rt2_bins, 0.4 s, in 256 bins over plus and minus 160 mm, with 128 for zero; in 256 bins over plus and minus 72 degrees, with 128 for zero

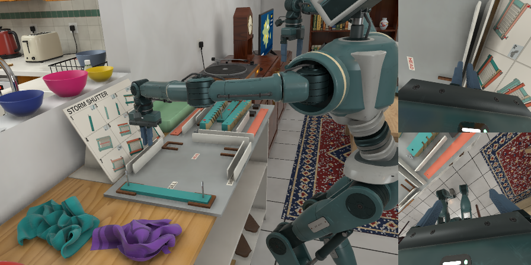R 365 -201 324, 0 0 -100, 0 -100 0, 110. L 594 420 86, 1 0 -100, 91 42 1, 10. Base. Camera -398 1111 616, 66 -64 -39, -71 -70 -5

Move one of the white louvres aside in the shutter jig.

0 128 128 128 128 128 128 0 128 127 125 128 128 128 231 128 128 128
